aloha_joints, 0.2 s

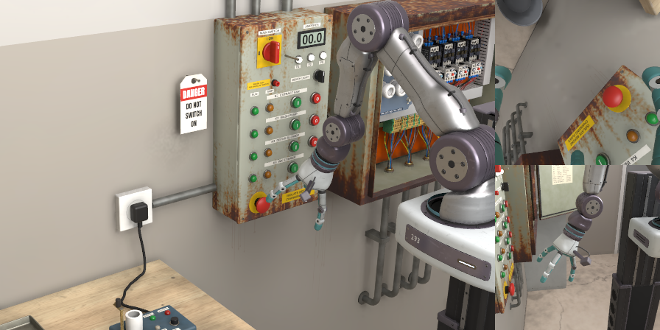R joints 85 42 130 -21 0, 97 -397 1085, 5 -49 -87, 8 -87 49, 119, tips 0 -69 123, 59 34 123, -59 34 123. Torso joints 855. Camera 1203 829 1822, -57 -73 -37, -79 61 2
[1.477, 0.739, 2.262, -0.371, 0.002, 1.00, 0.000, -0.069, 0.123, 0.059, 0.034, 0.123, -0.059, 0.034, 0.123, 0.855]

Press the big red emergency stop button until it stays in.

done
